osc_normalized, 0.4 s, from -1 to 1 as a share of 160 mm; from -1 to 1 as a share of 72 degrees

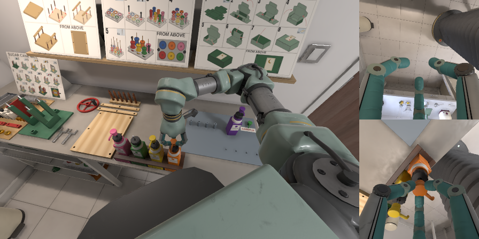R 358 -131 223, -1 1 -100, -91 41 1, 20, tips 0 -16 145, 15 11 145, -17 10 145. L 270 425 584, 0 0 -100, 5 -100 0, 40, tips 0 28 146, 24 -14 146, -24 -14 146. Head -25 50. Camera 95 -32 693, 58 -28 -77, -43 -90 0

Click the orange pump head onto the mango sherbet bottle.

[-0.001, 0.001, 0.005, 0.000, 0.000, 0.000, 0.57, 0.003, 0.016, -0.019, -0.018, -0.008, -0.031, 0.014, -0.012, -0.030, -0.001, -0.002, 0.001, 0.000, 0.000, 0.000, 0.44, 0.000, 0.000, 0.000, 0.000, 0.000, 0.000, 0.000, 0.000, 0.000, 0.000, 0.000]
